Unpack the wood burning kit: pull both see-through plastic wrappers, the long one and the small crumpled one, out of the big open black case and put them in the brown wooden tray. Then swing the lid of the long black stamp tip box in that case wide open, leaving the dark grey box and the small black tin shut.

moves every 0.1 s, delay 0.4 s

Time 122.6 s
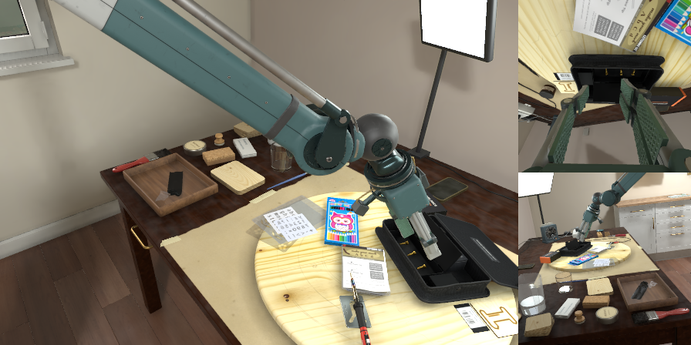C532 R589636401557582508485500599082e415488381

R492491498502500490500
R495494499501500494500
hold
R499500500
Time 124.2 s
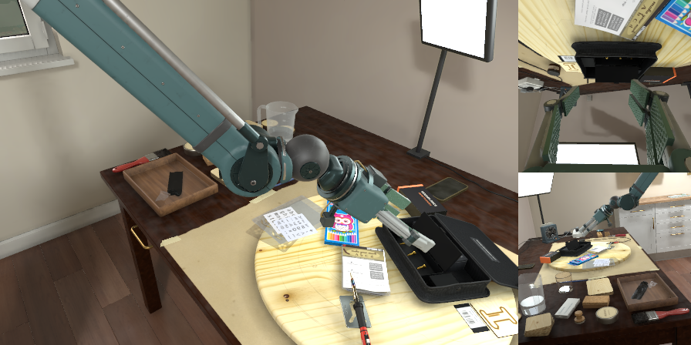C532 R581628400579561512485500599110e406479379

done
